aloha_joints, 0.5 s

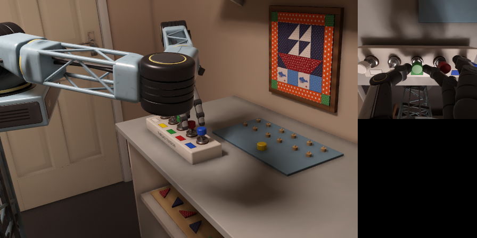R joints 41 98 91 124 -96 96 160, 563 156 99, 0 0 -100, 22 -98 0, 24, tips 0 -26 175, 30 95 176, 0 22 178, -30 97 176. Torso joints 564. Base. Camera 351 -1066 541, 15 93 -35, 98 -19 -8
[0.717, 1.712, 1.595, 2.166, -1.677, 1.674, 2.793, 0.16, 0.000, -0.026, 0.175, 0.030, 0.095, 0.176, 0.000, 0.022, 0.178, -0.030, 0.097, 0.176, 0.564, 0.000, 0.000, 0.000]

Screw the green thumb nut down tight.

[0.717, 1.685, 1.583, 2.170, -1.663, 1.648, 2.306, 0.19, 0.000, -0.029, 0.176, 0.030, 0.096, 0.175, 0.000, 0.024, 0.177, -0.030, 0.097, 0.176, 0.563, 0.000, 0.000, 0.000]
